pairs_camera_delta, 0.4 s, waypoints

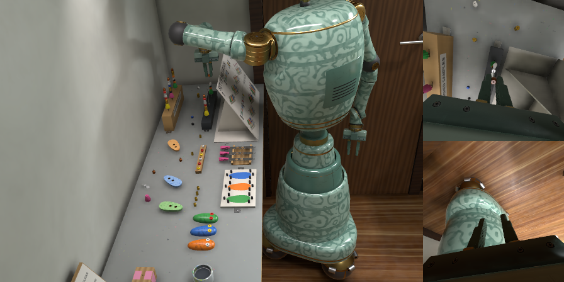R 732 61 2239, -2 97 24, 93 11 -36, 30. L -13 -323 2082, 11 82 56, 99 -3 -14, 11. Base. Camera 1866, -11 -82 -56

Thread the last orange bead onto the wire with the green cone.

R: rotation rx=-0.5 ry=-0.2 rz=-0.4 | L: position x=+2 y=+13 z=+8 rotation rx=+0.2 ry=+0.4 rz=+0.2 grip=-11 | base forward=+0 left=+0 turn_left=+0.0
